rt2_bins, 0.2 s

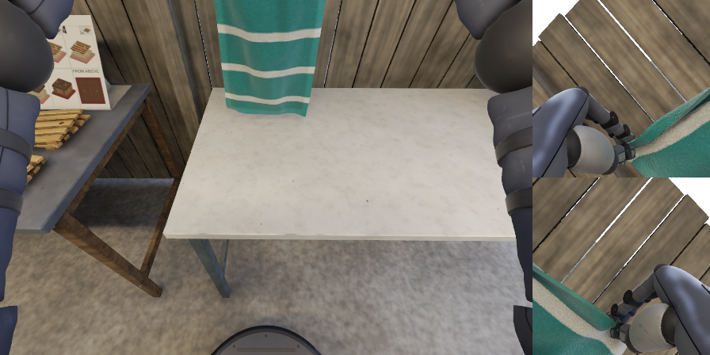R 803 -110 518, 72 0 -69, 69 9 72, 0, tips 11 37 125, 24 47 125, 7 54 128, -10 43 56, -22 42 51. L 803 112 519, 73 0 -69, -69 9 -72, 0, tips 15 -37 125, 22 -52 126, 9 -53 127, -13 -47 121, -28 -49 109. Base. Head 0 49. Camera 129 0 485, 66 0 -75, 0 -100 0

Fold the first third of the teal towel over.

0 139 128 121 128 129 128 255 128 128 128 128 128 128 128 128 128 128 128 128 128 128 128 139 128 121 128 129 128 255 128 128 128 128 128 128 128 128 128 128 128 128 128 128 128 128 128 128 128 128
